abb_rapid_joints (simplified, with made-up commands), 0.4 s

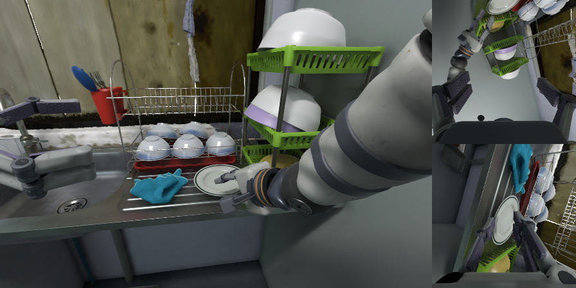R joints 164 -20 21 112 -37 27 116, 474 76 63, 62 55 -56, 35 44 83, 36. L joints 102 121 120 144 -33 -26 131, 298 246 257, 77 -64 -7, 62 71 33, 120. Torso joints 428. Camera 111 21 336, 89 21 -39, 23 -97 0
T_ROB_R: MoveAbsJ [164.0,-19.7,20.7,112.3,-36.6,26.6,115.7], v10, fine, tool0;
T_ROB_R: g_MoveTo 36.4;
T_ROB_L: MoveAbsJ [102.4,121.0,120.1,143.6,-32.9,-25.7,130.6], v10, fine, tool0;
T_ROB_L: g_MoveTo 120.0;
Set_torso [428.2];

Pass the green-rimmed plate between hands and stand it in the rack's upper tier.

T_ROB_R: MoveAbsJ [160.6,-22.9,18.0,119.7,-16.6,45.4,105.6], v80, fine, tool0;
T_ROB_L: MoveAbsJ [102.5,121.0,120.0,143.5,-32.8,-25.8,130.5], v10, fine, tool0;
